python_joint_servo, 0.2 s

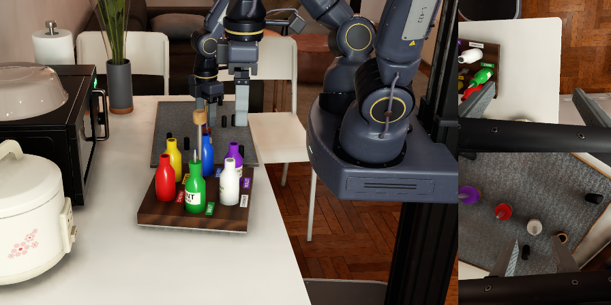R joints -6 43 -7 106 -27 34 -15, 451 -191 838, 0 1 -100, -62 78 1, 46. L joints 0 -2 -16 99 -20 78 -12, 349 382 1110, 0 0 -100, 0 100 0, 110. Torso joints 529. Base. Camera 349 1308 1474, 2 -90 -44, -100 -3 2
right.servo_j([-0.103, 0.752, -0.129, 1.855, -0.465, 0.595, -0.265])
right.gripper.move(0.046)
left.servo_j([-0.007, -0.033, -0.280, 1.723, -0.353, 1.365, -0.214])
left.gripper.move(0.110)
torso.move(0.529)
base.move(0.000, 0.000, 0.000)

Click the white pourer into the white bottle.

right.servo_j([-0.098, 0.771, -0.146, 1.867, -0.484, 0.560, -0.264])
